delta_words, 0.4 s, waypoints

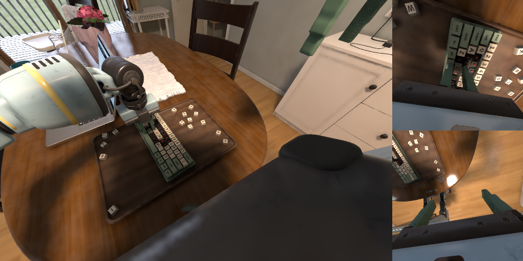R 238 84 266, 0 100 0, 88 0 48, 110. L -176 377 300, 0 100 0, 81 0 58, 22. Base. Camera 430, 0 79 61, 100 0 0

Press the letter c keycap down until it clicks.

L up 4
